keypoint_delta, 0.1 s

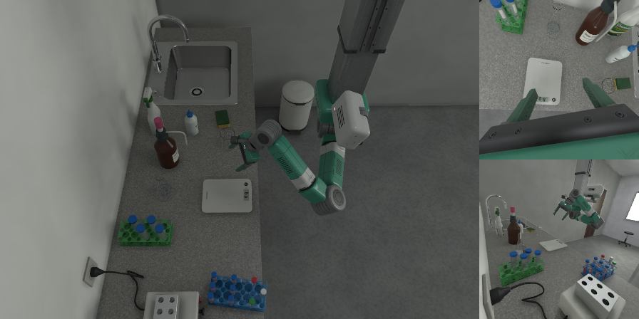R -17 1151 803, -51 85 12, -28 -30 91, 88. Base. Camera 2329, 0 82 57, 100 0 0

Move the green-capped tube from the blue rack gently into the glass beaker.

R507522474500488479482504455 B500500500
